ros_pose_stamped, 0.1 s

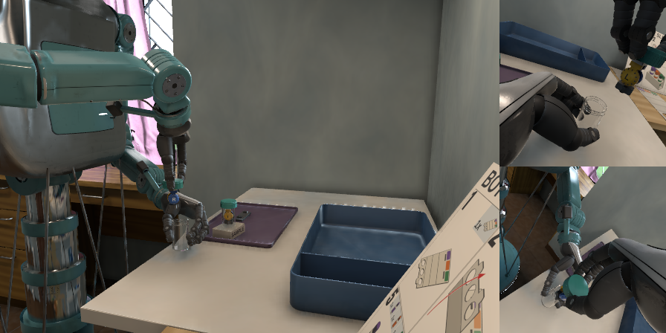R 387 -71 171, 0 0 -100, -27 96 0, 28, tips 15 24 124, 24 67 125, 6 66 125. L 388 -49 50, 24 -85 -46, -96 -27 0, 25, tips 15 -26 124, 22 -66 126, 4 -67 125. Base. Camera 754 -732 326, -30 94 -17, 95 30 0
right_pose: {position: {x: 0.3868, y: -0.0709, z: 0.1709}, orientation: {x: 0.139, y: -0.990, z: -0.001, w: 0.002}}
right_gripper: {position: 0.0278}
right_thumb: {thumb_x: 0.0148, thumb_y: 0.0238, thumb_z: 0.1239}
right_index: {index_x: 0.0242, index_y: 0.0673, index_z: 0.1251}
right_middle: {middle_x: 0.0057, middle_y: 0.0660, middle_z: 0.1253}
left_pose: {position: {x: 0.3879, y: -0.0495, z: 0.0503}, orientation: {x: 0.681, y: -0.518, z: 0.412, w: 0.313}}
left_gripper: {position: 0.0254}
left_thumb: {thumb_x: 0.0149, thumb_y: -0.0259, thumb_z: 0.1240}
left_index: {index_x: 0.0215, index_y: -0.0656, index_z: 0.1255}
left_middle: {middle_x: 0.0039, middle_y: -0.0670, middle_z: 0.1252}
base: {forward: 0.0000, left: 0.0000, turn_left: 0.000}

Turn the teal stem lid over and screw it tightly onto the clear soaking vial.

right_pose: {position: {x: 0.3863, y: -0.0595, z: 0.1449}, orientation: {x: 0.139, y: -0.990, z: -0.001, w: 0.001}}
right_gripper: {position: 0.0133}
right_thumb: {thumb_x: 0.0175, thumb_y: 0.0559, thumb_z: 0.1120}
right_index: {index_x: 0.0215, index_y: 0.0499, index_z: 0.1192}
right_middle: {middle_x: 0.0056, middle_y: 0.0500, middle_z: 0.1190}
left_pose: {position: {x: 0.3855, y: -0.0555, z: 0.0313}, orientation: {x: 0.680, y: -0.520, z: 0.411, w: 0.314}}
left_gripper: {position: 0.0106}
left_thumb: {thumb_x: 0.0191, thumb_y: -0.0588, thumb_z: 0.1114}
left_index: {index_x: 0.0201, index_y: -0.0430, index_z: 0.1172}
left_middle: {middle_x: 0.0044, middle_y: -0.0552, middle_z: 0.1209}
